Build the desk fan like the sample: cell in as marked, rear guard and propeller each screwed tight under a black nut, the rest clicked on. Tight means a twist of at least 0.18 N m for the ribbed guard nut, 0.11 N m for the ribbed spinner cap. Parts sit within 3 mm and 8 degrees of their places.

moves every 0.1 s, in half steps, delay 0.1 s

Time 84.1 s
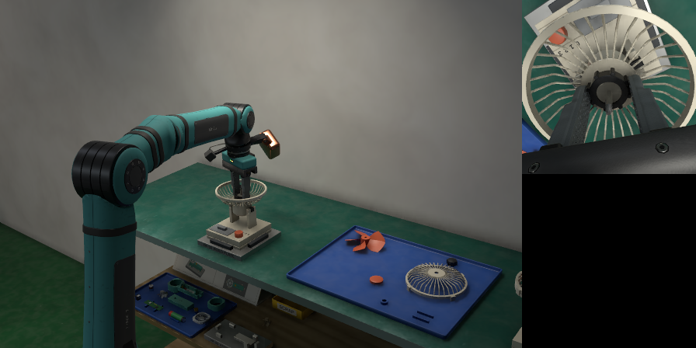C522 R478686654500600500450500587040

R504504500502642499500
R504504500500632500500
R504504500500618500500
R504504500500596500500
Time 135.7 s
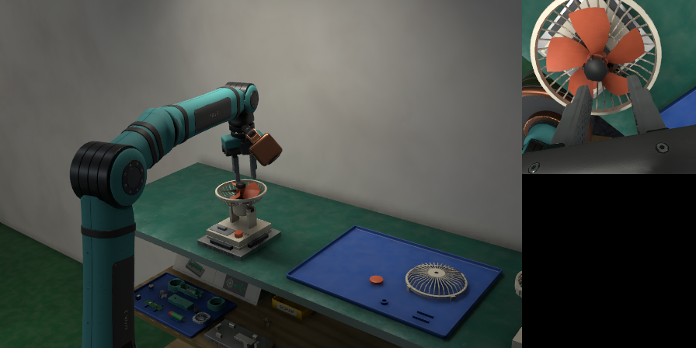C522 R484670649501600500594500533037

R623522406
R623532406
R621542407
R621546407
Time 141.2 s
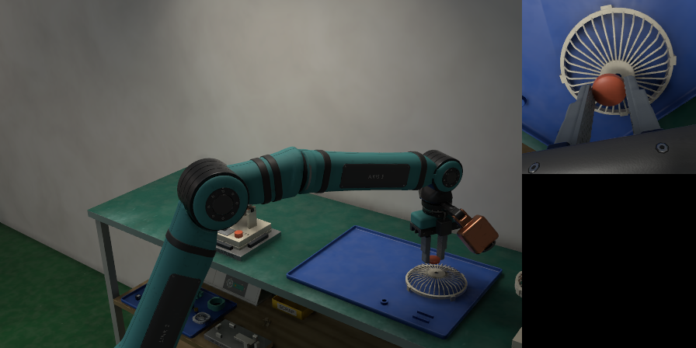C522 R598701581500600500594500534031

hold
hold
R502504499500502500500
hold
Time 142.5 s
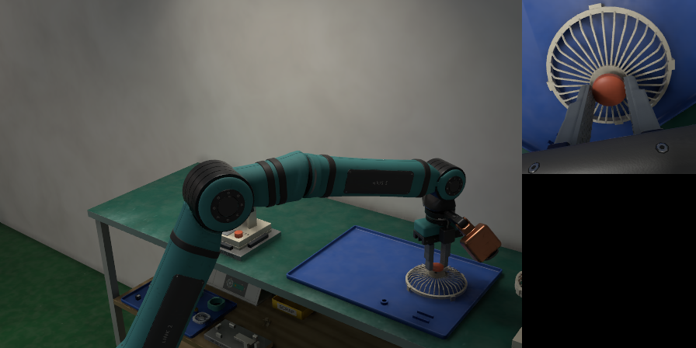C522 R599706581500600500594500533031

R503516501
hold
hold
hold
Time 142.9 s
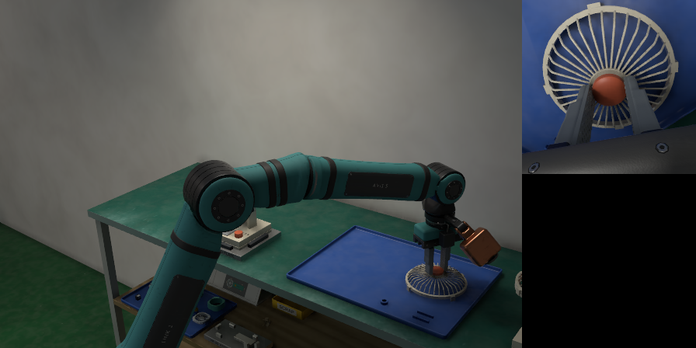C522 R600709581500600500594499533031

hold
R502512499
R502516499
R502520499
R503524501
R503528501
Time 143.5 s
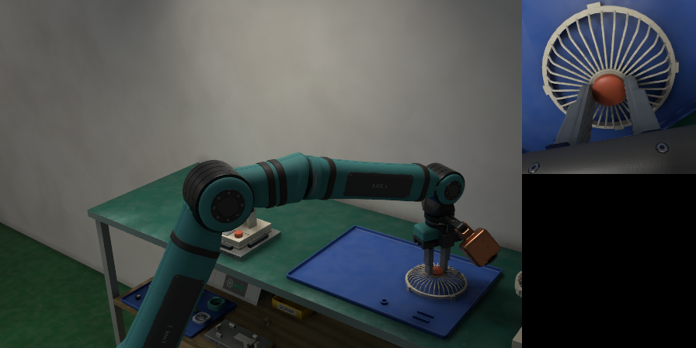C522 R600709581501600500594499533031

R503532501
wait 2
R503526501
R503518501
R503512501
R503506501
R503504501
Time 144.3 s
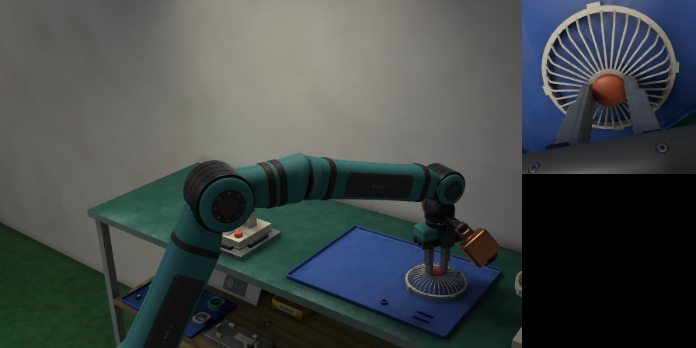C522 R600709581501600500594500533031

hold
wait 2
R488482506
R471460517
R439438535500502500500
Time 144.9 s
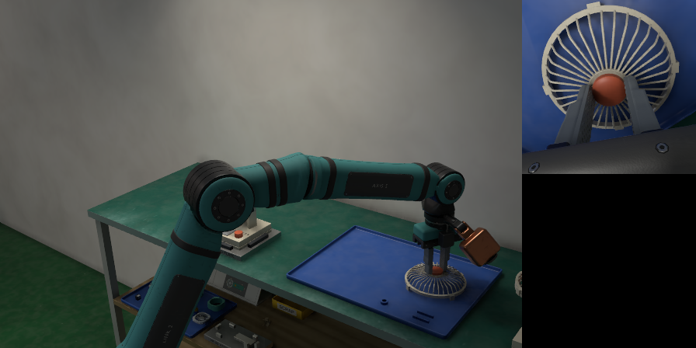C522 R599708581500600500594500533031

R413428553500504500500
R391428564500506500500
R382428571501506502500
R378432573501506502500
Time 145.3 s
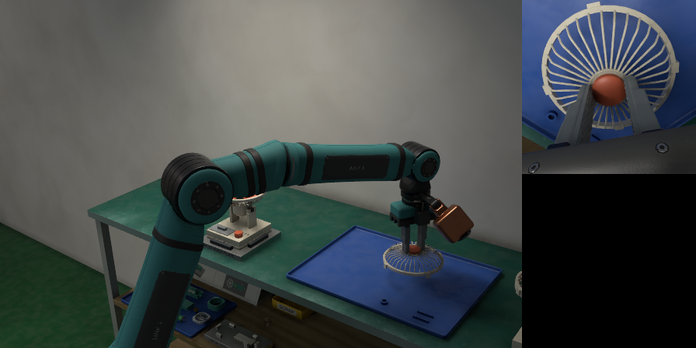C522 R587697589501600500595499531031

R376434574501506502500
R374436575501506502500
R374438575501506502500
R374440575499506503500
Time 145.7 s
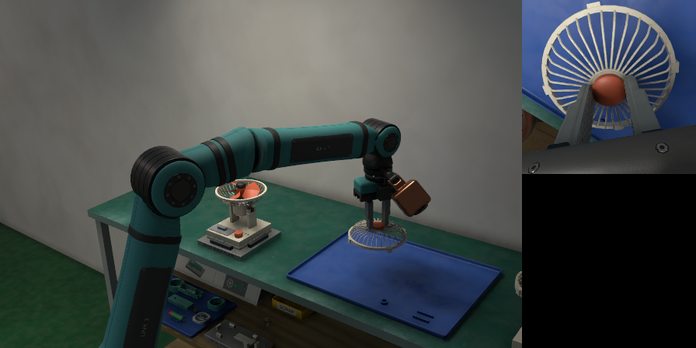C522 R564684603501600500596499527031

R373442576501506502500
R373444576501506502500
R371444577501506502500
R371446577
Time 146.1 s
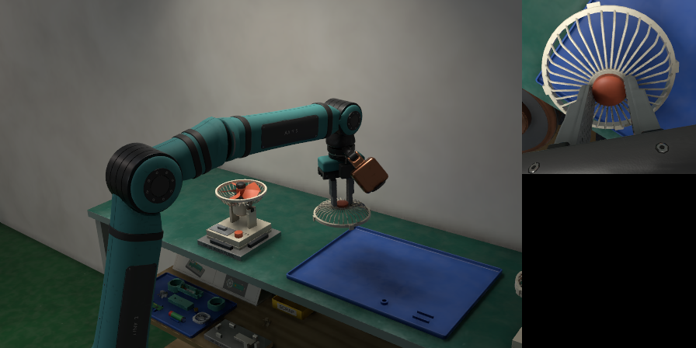C522 R542674615501600500597499524031

R371448577501506502500
R371452577501506502500
R369452578501506502500
R368456580501506502500
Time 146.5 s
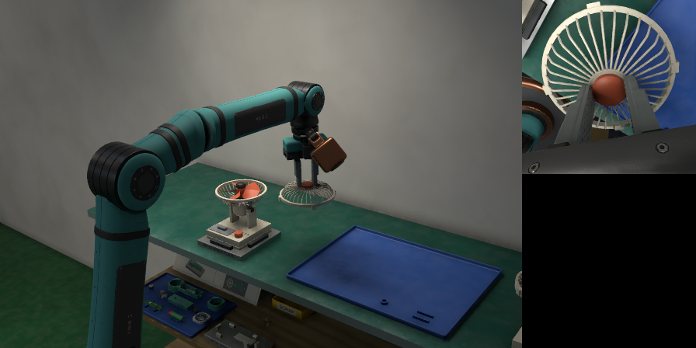C522 R521666628501600500598499521031

R368460580501506502500
R366466581501506502500
R366474581501506502500
R370488580501506502500
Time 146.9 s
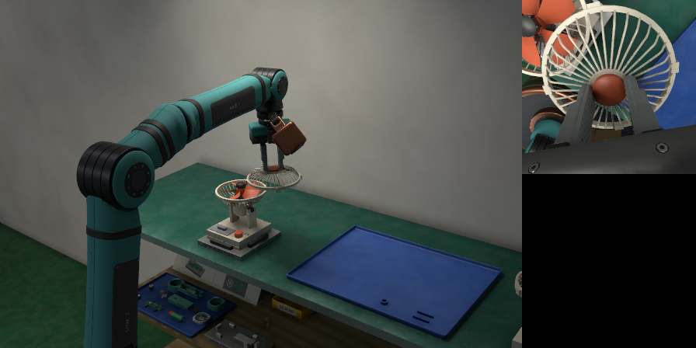C522 R499659641501600500599499517031

R381506574
R409526555501504502500
R442538536
R473532518
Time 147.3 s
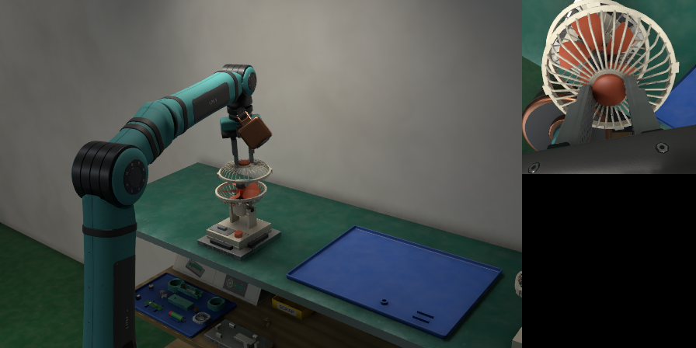C522 R480660653501600500599499514031

R493520508
hold
R503504501
hold
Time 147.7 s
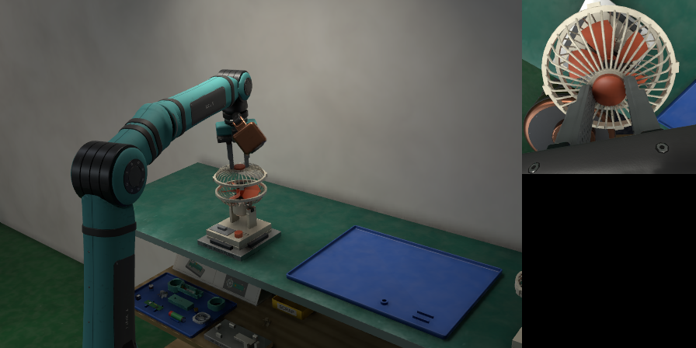C522 R478663654500600500599499514031

hold
R504514498
R504526498
R504536498
R503538501
